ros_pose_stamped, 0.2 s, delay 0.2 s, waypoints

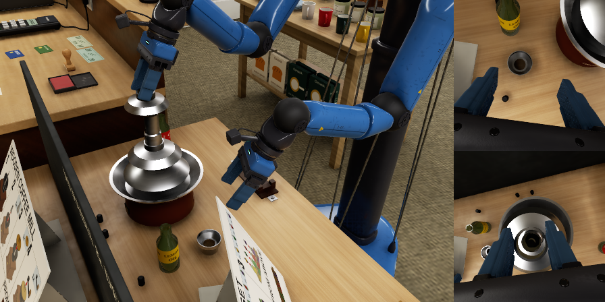R 713 -108 351, 44 -6 -90, -14 -99 0, 42. L 621 117 165, 48 -26 -84, -47 -88 0, 80. Base. Camera 1050 693 769, -48 -67 -57, -81 58 1
right_pose: {position: {x: 0.7133, y: -0.1076, z: 0.3515}, orientation: {x: 0.971, y: -0.068, z: 0.227, w: 0.016}}
right_gripper: {position: 0.0424}
left_pose: {position: {x: 0.6212, y: 0.1173, z: 0.1647}, orientation: {x: 0.931, y: -0.232, z: 0.274, w: 0.070}}
left_gripper: {position: 0.0800}
base: {forward: 0.0000, left: 0.0000, turn_left: 0.000}

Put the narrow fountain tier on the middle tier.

right_pose: {position: {x: 0.7090, y: -0.1038, z: 0.3115}, orientation: {x: 0.971, y: -0.069, z: 0.227, w: 0.017}}
right_gripper: {position: 0.0325}
left_pose: {position: {x: 0.6208, y: 0.1167, z: 0.1649}, orientation: {x: 0.931, y: -0.232, z: 0.274, w: 0.070}}
base: {forward: 0.0003, left: 0.0003, turn_left: 0.000}
